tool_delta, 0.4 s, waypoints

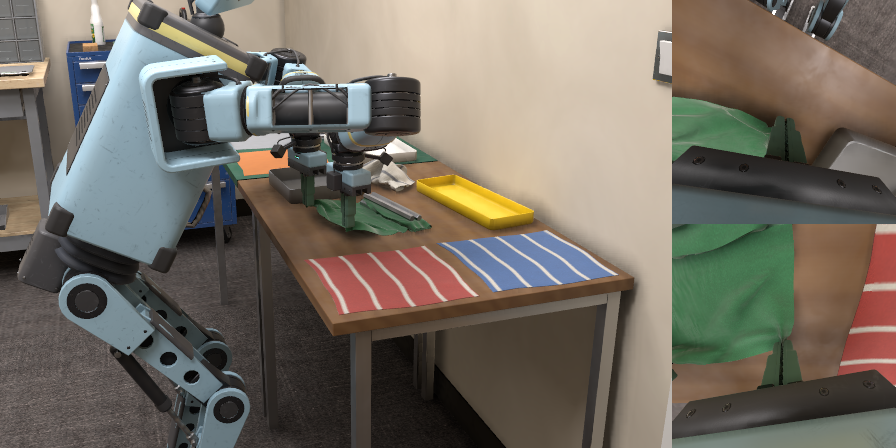R 19 562 1587, -1 100 0, 49 0 -87, 2. L -73 563 1745, 1 100 -1, -49 1 87, 2. Base. Camera 1381, 0 34 94, 100 1 0

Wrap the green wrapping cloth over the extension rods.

R493505500500500500498 L506501500500500500498 B500500500
